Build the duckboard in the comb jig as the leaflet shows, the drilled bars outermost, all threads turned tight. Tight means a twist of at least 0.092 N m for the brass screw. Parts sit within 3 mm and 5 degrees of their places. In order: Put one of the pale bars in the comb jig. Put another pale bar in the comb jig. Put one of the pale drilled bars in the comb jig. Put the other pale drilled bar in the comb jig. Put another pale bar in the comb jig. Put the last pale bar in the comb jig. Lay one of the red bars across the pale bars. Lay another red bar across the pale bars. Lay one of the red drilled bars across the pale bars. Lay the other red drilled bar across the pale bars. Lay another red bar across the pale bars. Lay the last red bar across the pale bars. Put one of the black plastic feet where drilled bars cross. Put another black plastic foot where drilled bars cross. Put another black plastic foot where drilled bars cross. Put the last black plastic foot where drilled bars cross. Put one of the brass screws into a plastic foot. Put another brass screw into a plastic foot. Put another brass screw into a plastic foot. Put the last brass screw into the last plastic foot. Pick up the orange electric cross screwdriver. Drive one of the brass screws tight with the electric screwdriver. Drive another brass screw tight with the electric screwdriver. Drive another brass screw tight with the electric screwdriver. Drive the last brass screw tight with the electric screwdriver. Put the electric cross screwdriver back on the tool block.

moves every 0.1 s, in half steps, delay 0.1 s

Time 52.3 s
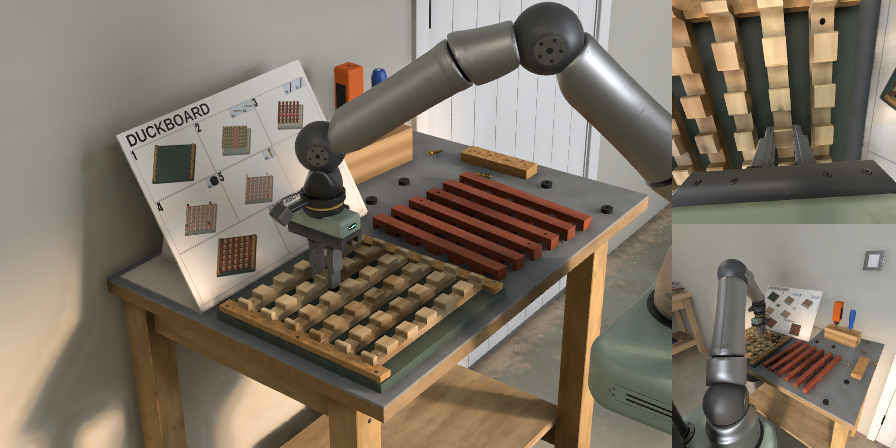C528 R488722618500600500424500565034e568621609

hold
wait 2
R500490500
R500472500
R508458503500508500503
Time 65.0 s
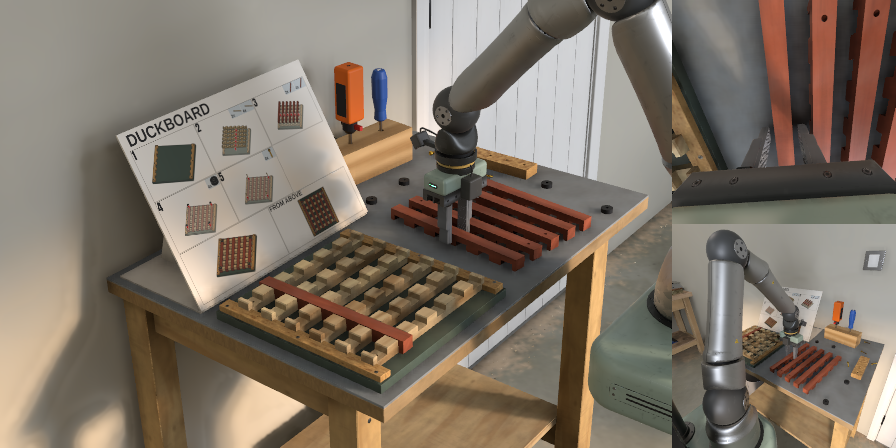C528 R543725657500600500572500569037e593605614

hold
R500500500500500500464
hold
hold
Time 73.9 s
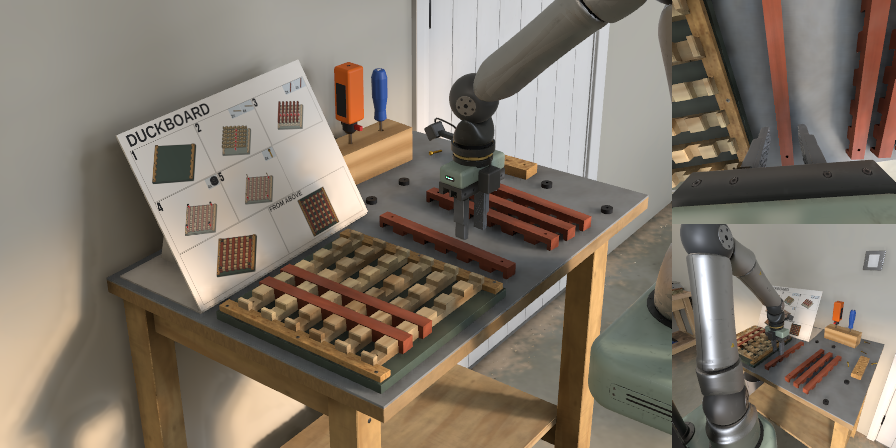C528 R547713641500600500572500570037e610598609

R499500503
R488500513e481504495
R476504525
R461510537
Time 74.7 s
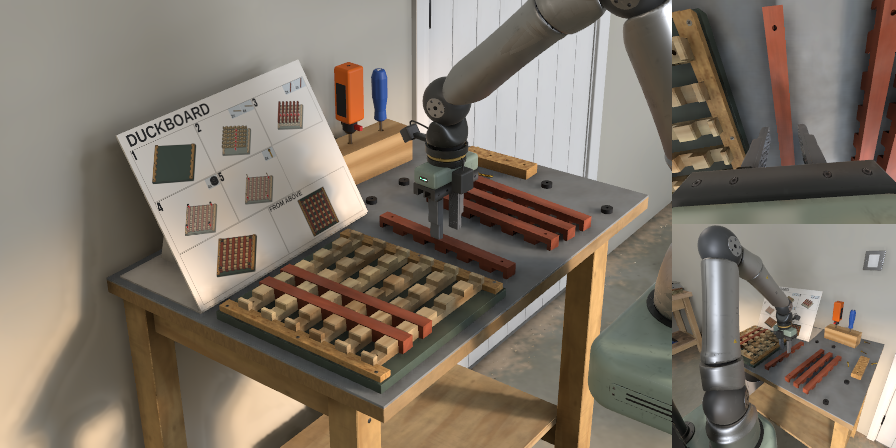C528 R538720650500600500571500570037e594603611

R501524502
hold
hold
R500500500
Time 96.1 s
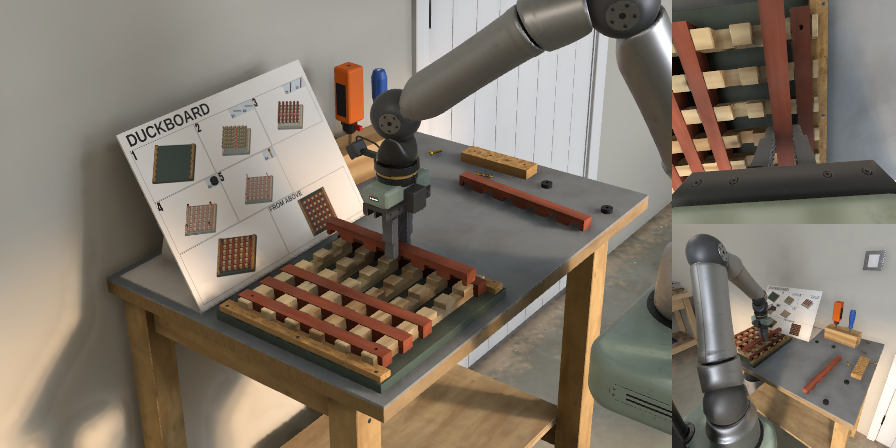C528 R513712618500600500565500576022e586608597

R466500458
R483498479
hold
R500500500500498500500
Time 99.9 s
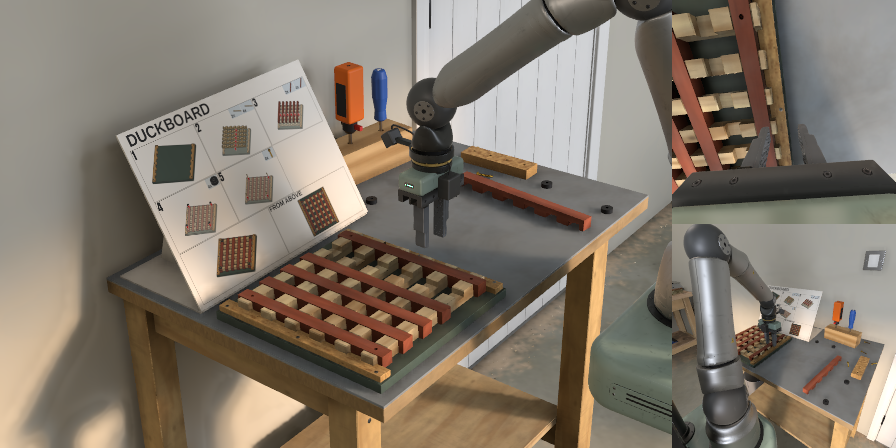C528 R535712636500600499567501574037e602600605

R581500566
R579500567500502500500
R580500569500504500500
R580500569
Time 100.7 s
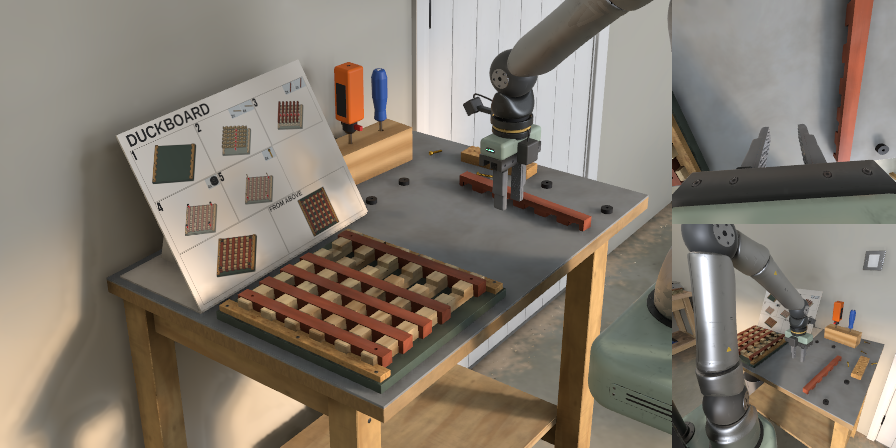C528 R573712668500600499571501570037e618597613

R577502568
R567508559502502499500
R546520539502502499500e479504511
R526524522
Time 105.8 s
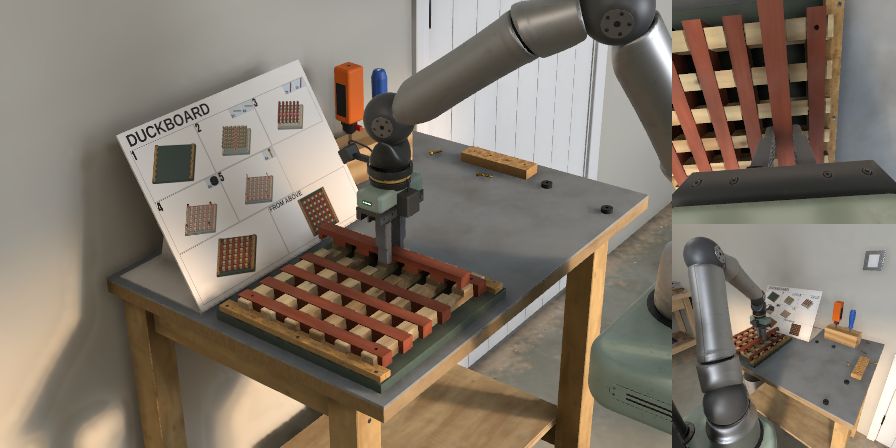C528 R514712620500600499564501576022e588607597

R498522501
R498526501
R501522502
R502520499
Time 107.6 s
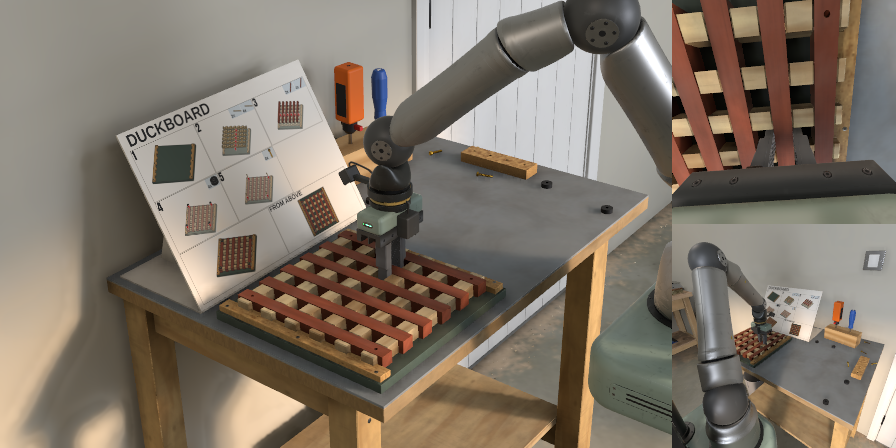C528 R513721620500600499565500576034e583610596

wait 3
R500498500
R500482500
R499460503
R498438522
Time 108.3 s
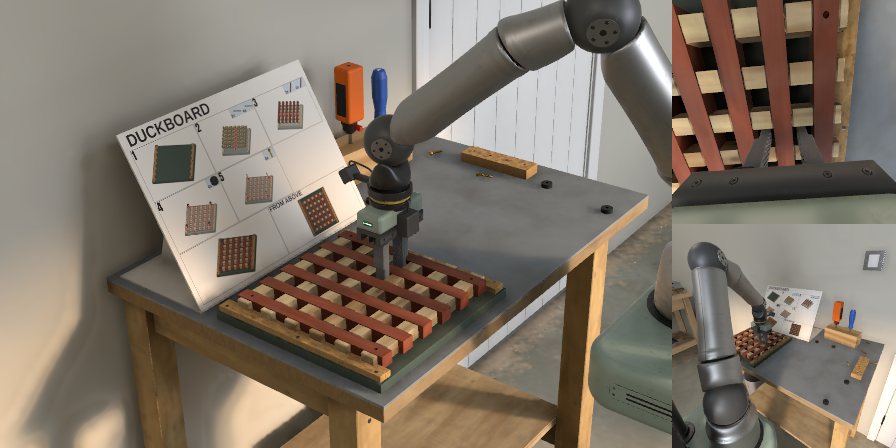C528 R513717620500600499564500576034e585608597

R496430549
R494452585
R492488613
R491508627
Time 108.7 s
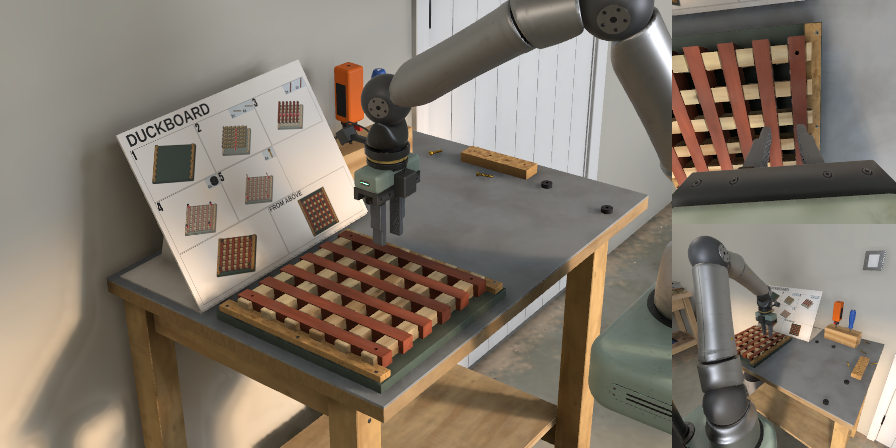C528 R512707638500600499564500576034e585608603

R492510629
R491510627
R491510627
R490510629e457542559
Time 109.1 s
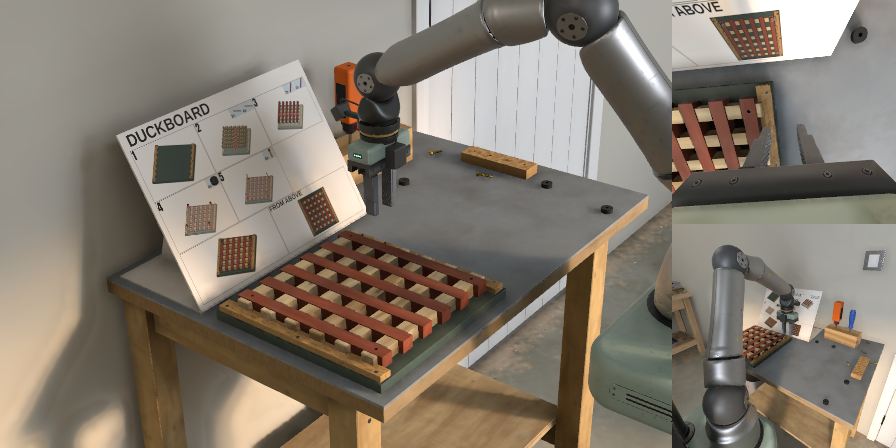C528 R511709663500600499564501576034e576615616

R491510627
R491516620
R492522613
R495532578
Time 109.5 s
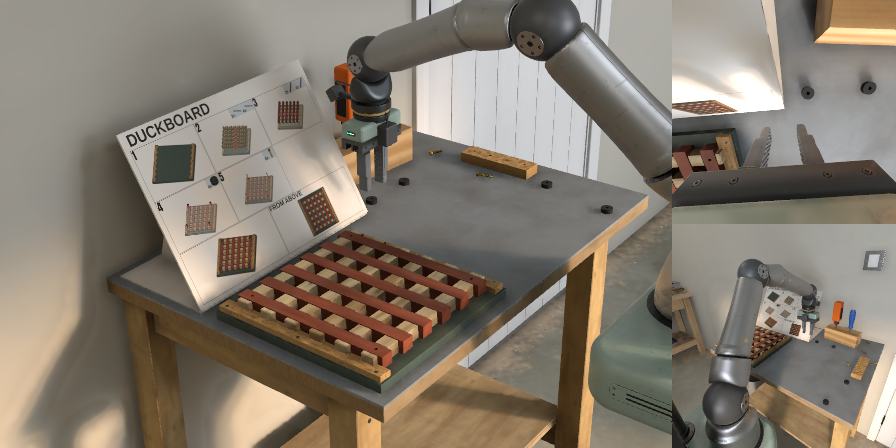C528 R509712690500600499564501576034e568626631

R497538536
R497528510
hold
hold
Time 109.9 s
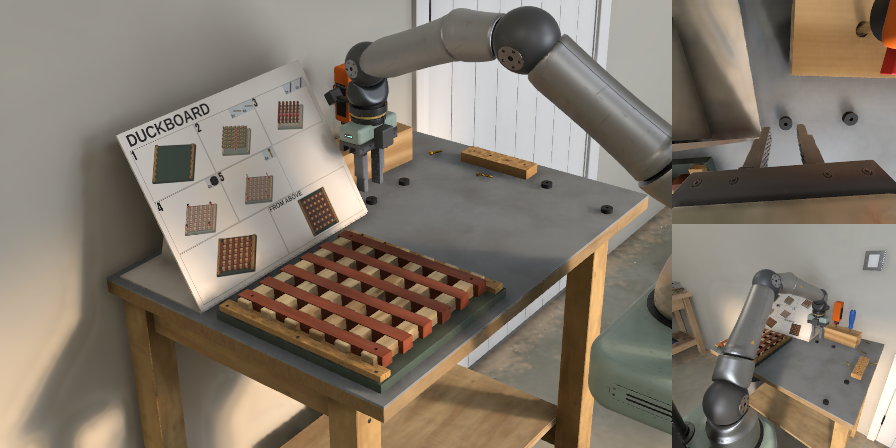C528 R508718698500600499564501576034e565630635

hold
R502512499
R504524500
R503528501
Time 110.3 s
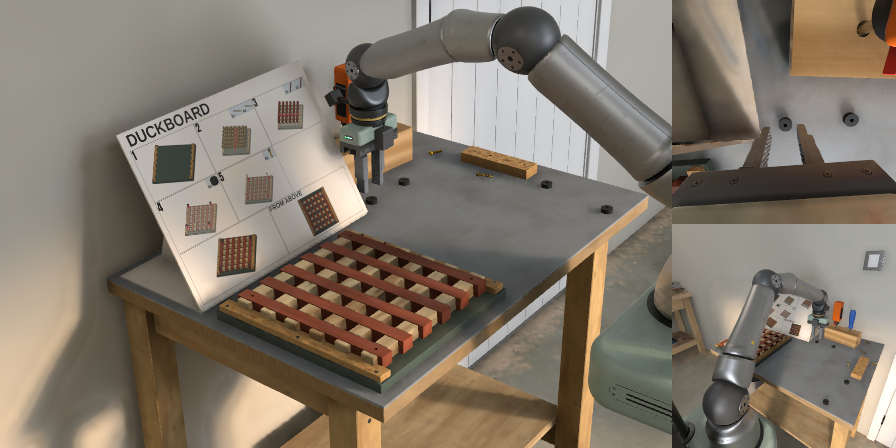C528 R508720698500600499564500576034e565631635

R500522500
R500520500
R500516500
R500508500
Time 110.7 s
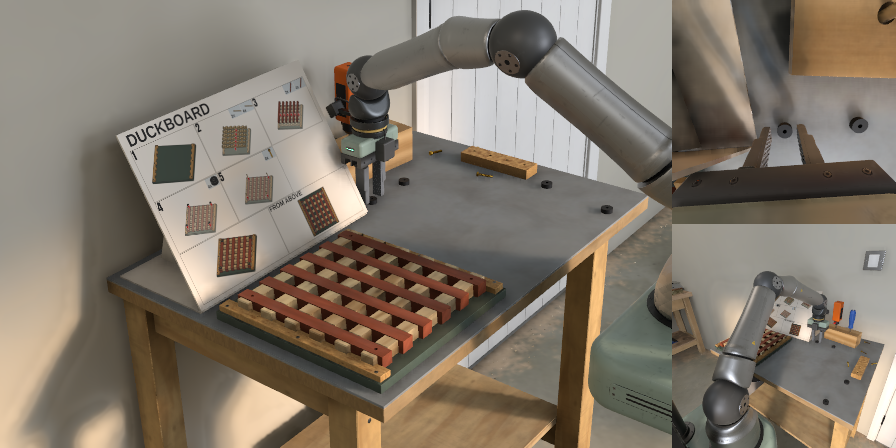C528 R508725698500600499564501576034e564632636

R500504500
hold
R500502500502500499467
hold
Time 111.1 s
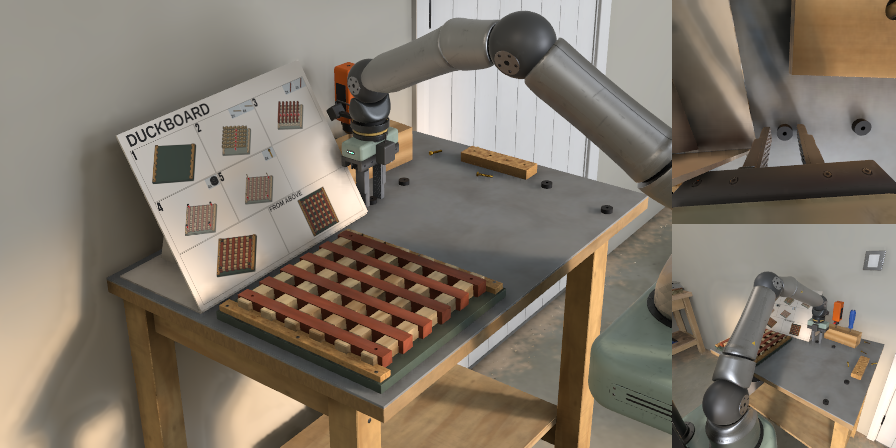C528 R508726698499600500564500577020e564632636

hold
hold
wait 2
R500478500
R498452494
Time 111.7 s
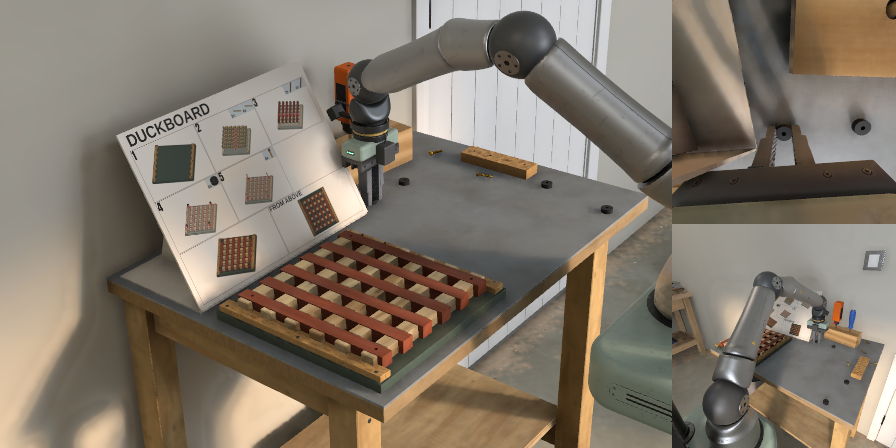C528 R509725698500600500564500577020e565631635

R485430469
R470426443
R454444415e500478446
R444470395e492488438
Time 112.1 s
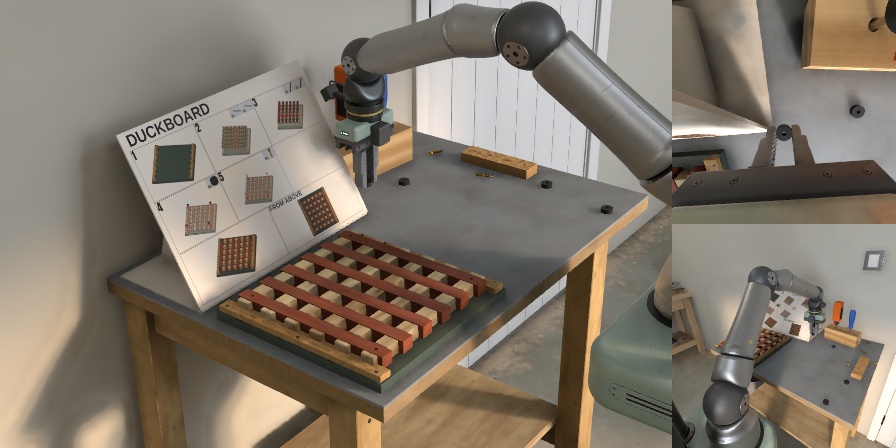C528 R504711689500600501564500576020e567626627

R441486386
R442486385
R442486383
R440488384
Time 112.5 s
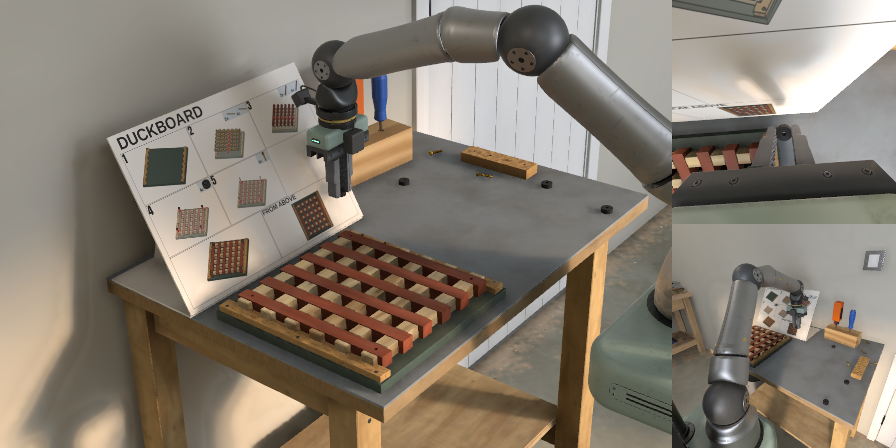C528 R489706661500600500564500576020e564625615

R441488386
R441488386
R442488385e478524453
R441488386e475532454
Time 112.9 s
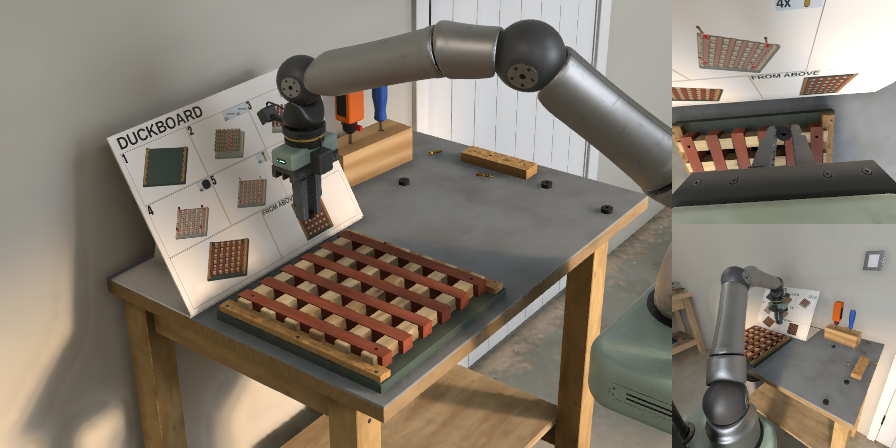C528 R478704638500600500564500576020e560629605

R441488386e473538459
R441490388e468548463
R446508395
R454530409
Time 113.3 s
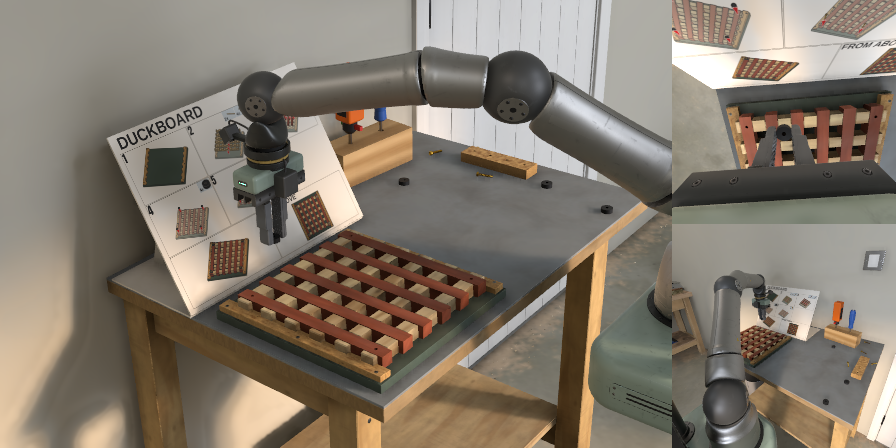C528 R465702613500600501564499576020e553640596

R471542445
R488542477
R498526494
hold
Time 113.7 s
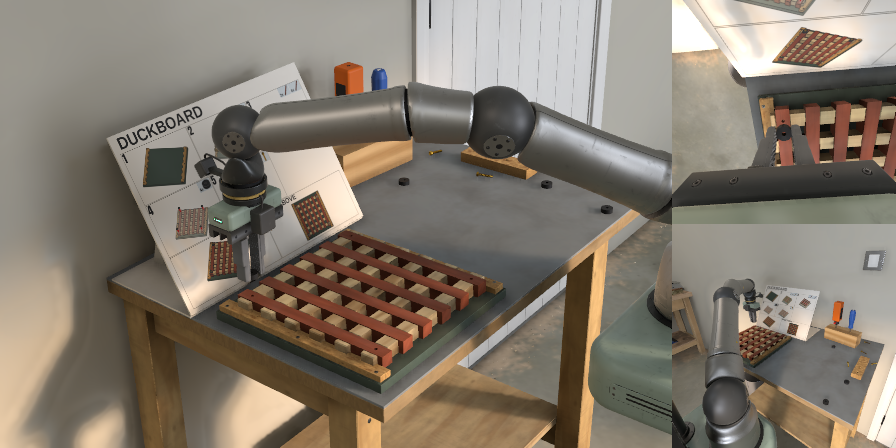C528 R460710603500600500564500577020e550646594

hold
hold
R499512503
R497524503
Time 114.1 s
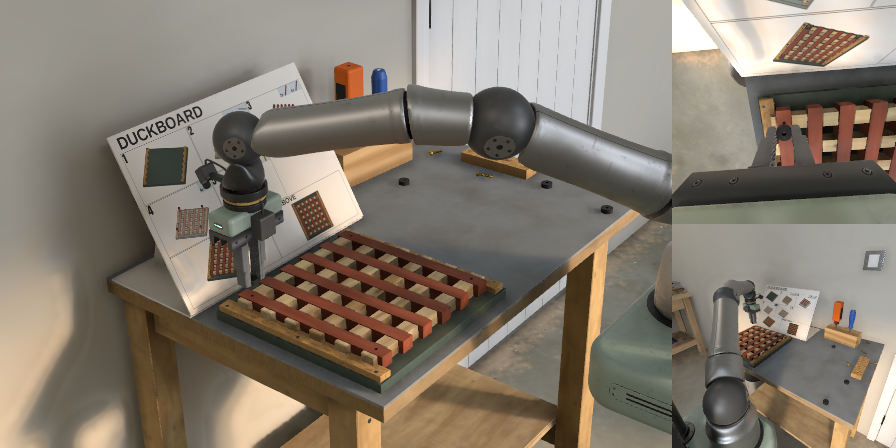C528 R460711603500600500564500577020e549646594

R499524503
R500518500
R500514500
R498512501
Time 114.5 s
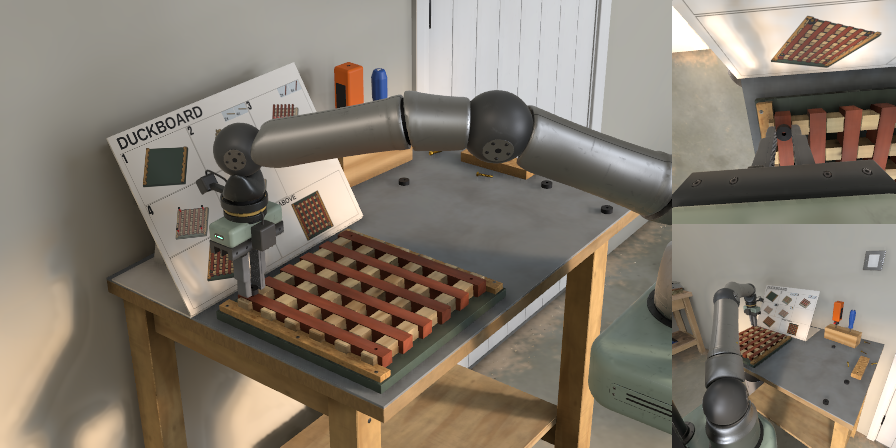C528 R459716603500600500564500577020e549647593

R500506500
hold
hold
hold
R500502500500500500512
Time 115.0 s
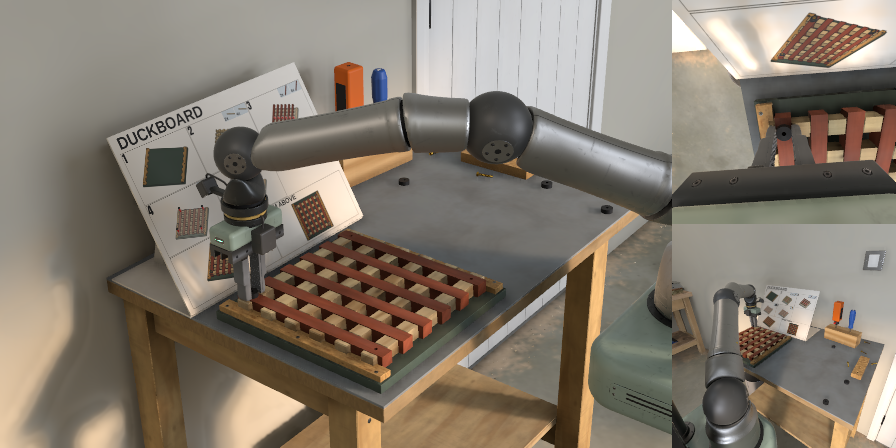C528 R459716603500600500564500577020e549647593

R500500500
hold
hold
hold
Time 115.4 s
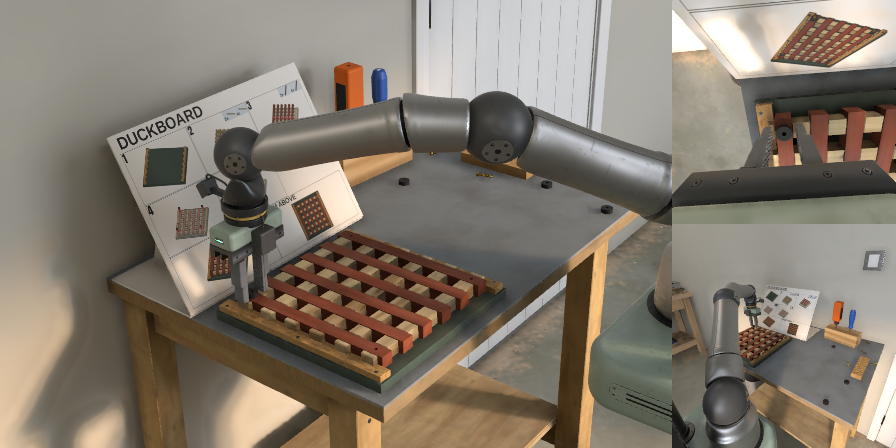C528 R459716603500600500564500577032e549647593

hold
R501488502500500500503
R501468502
R510454520
R527452550
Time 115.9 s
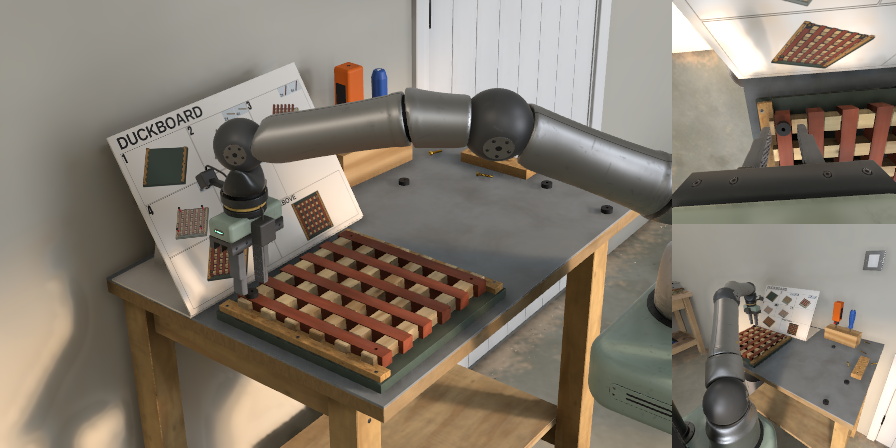C528 R460710605500600500564500577035e550644594

R543464580
R555486597
R560502605
R560506605e529460529
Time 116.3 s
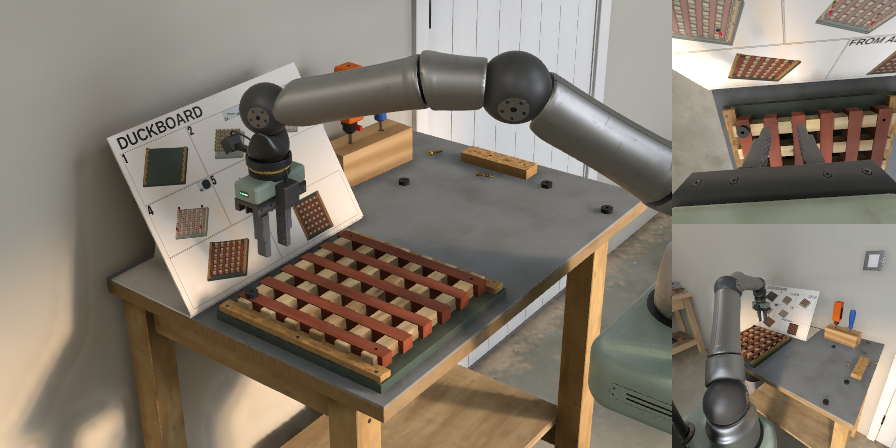C528 R473707628499600500564500577035e558632601

R560506605
R560508605
R561506607
R560506605
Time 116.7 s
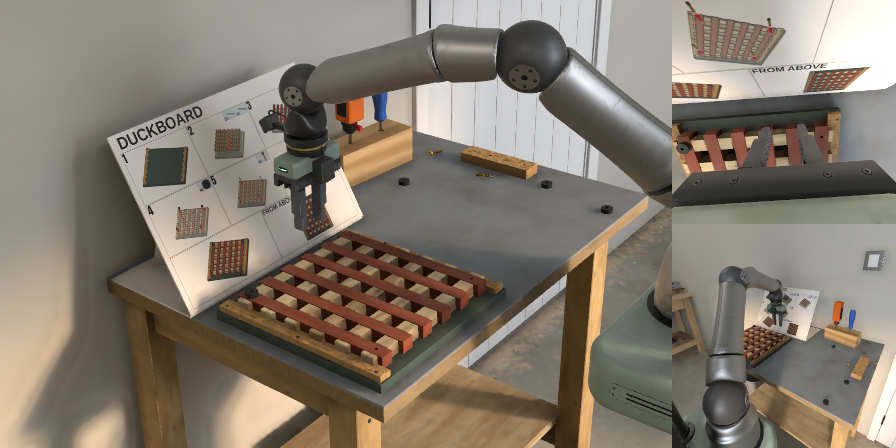C528 R487708652500600500564500577035e563626609

R560506605
R560506605
R561506607e512496545
R560506605e510500546
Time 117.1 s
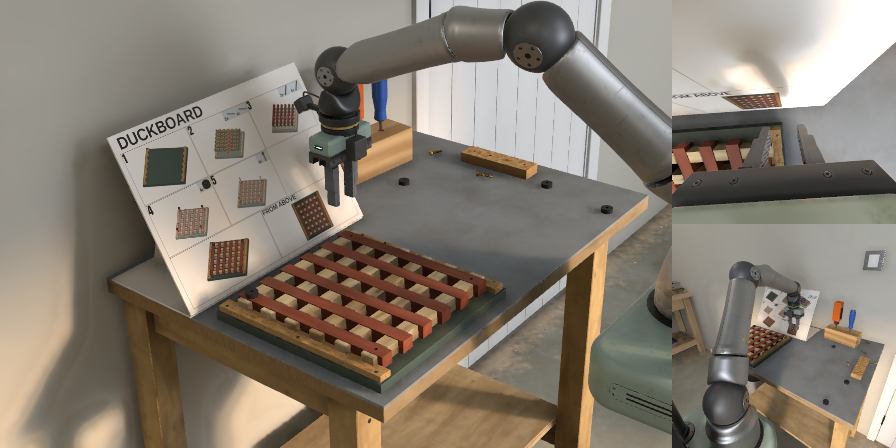C528 R498709672500600500564500577035e567623620

R560506605e510504550
R561506607e509508555
R561506607e508512557
R560506605
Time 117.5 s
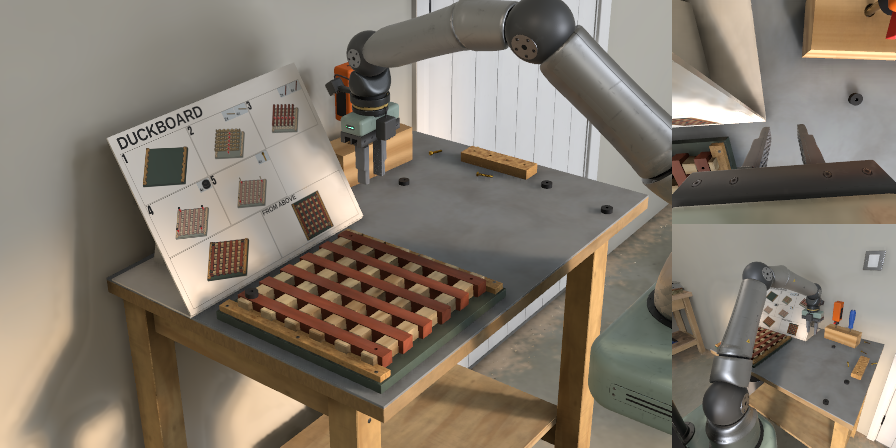C528 R514711699500600500564500577035e570625631

R557510602
R552518595500500500500
R540528572
R522536538
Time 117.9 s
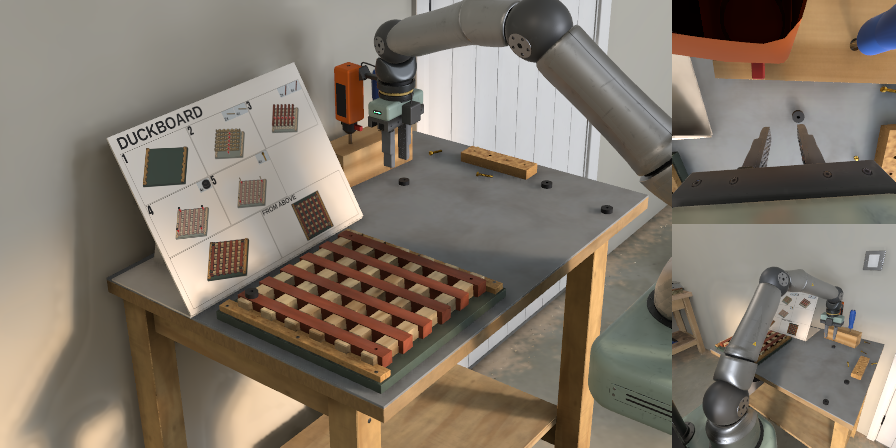C528 R523715716500600499564500577035e571629644

R507530512
R501516502
hold
hold
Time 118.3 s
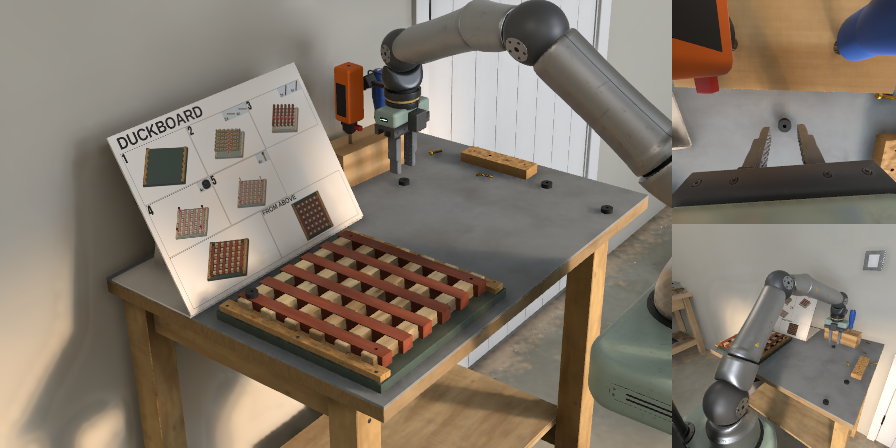C528 R524719717500600500564500577035e571631646

hold
R502510499
R504522498
R504526498
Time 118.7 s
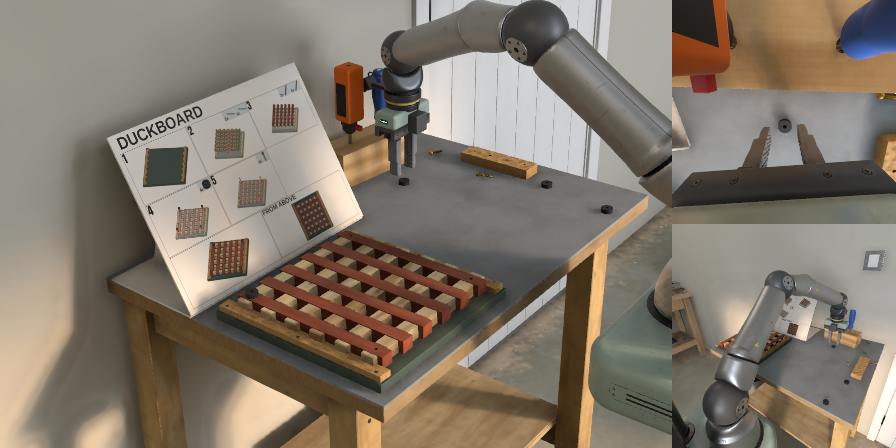C528 R525722717500600500564500577035e571631646

R504522498
R502518499
R500516500
hold
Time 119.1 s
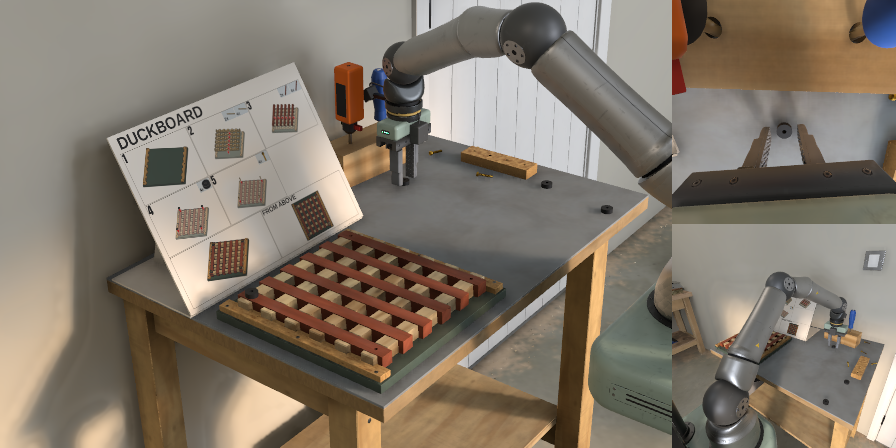C528 R525726717500600500564500577035e570632646

hold
R500500500500500500466
hold
hold
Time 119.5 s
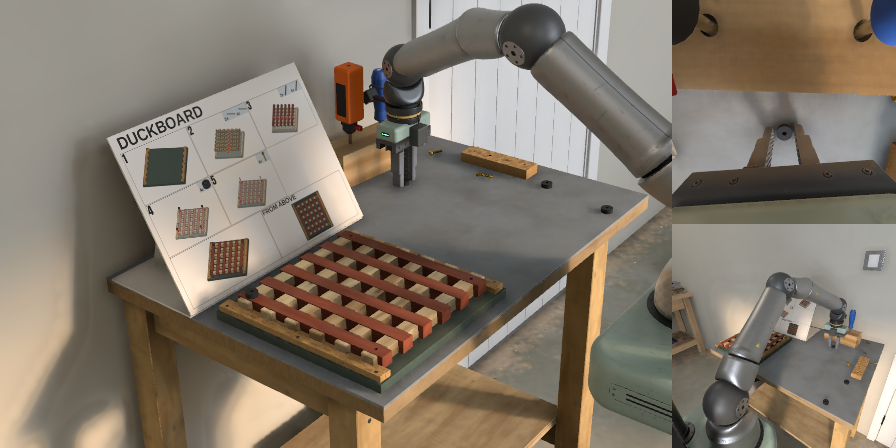C528 R525726717500600500564500577020e570633646

hold
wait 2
R499478498
R500458489
R495458450
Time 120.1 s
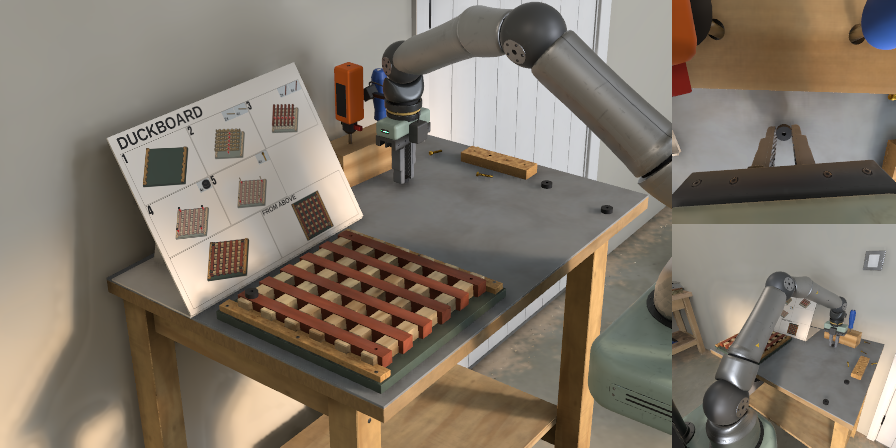C528 R525721716500600500564500577020e571630645

R487472410e507454432
R484480386
R485488379
R486490376
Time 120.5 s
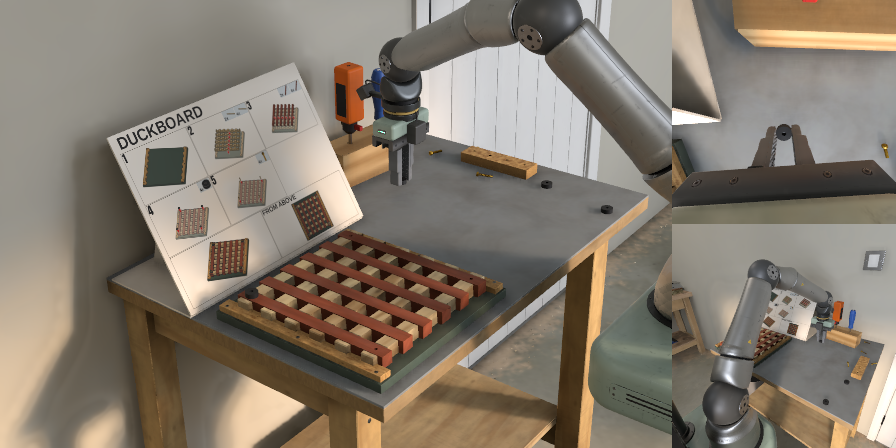C528 R522716693500600500564500577020e574620629

R484490375
R484490375
R484492375
R484492377
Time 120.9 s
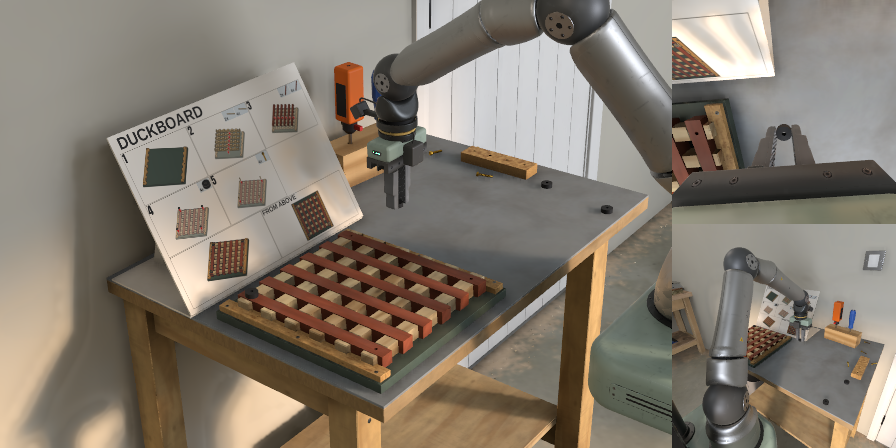C528 R518714665500600500564500577020e580612615

R484490377e522480442
R484490377
R483492373
R484490377
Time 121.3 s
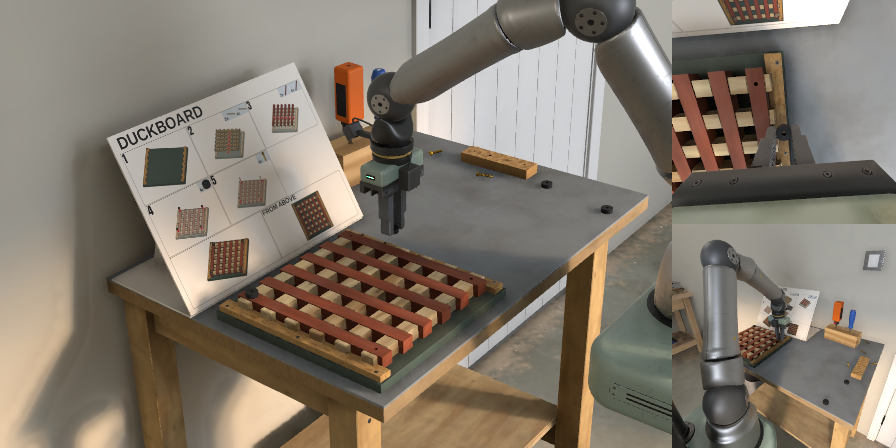C528 R514712634500600500564500576020e585608603

R484490377
R484492375
R484492375
R484490375
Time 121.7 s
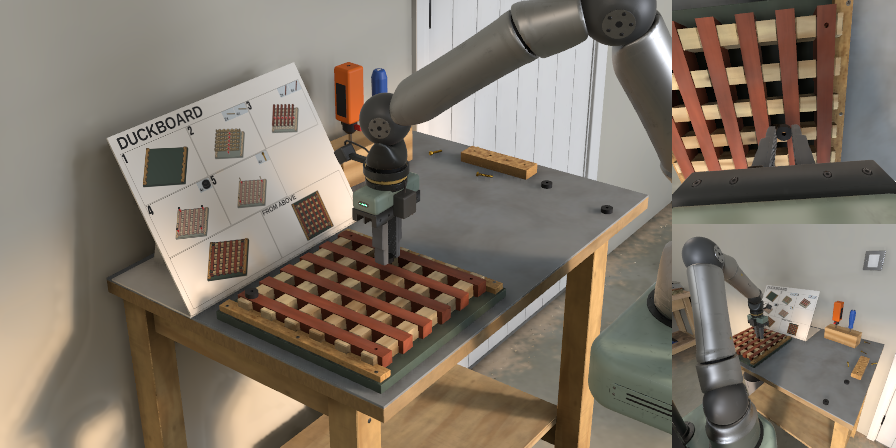C528 R511710610500600500564500577020e588607594

R484490377e504508453
R484492377
R484492377
R484492381
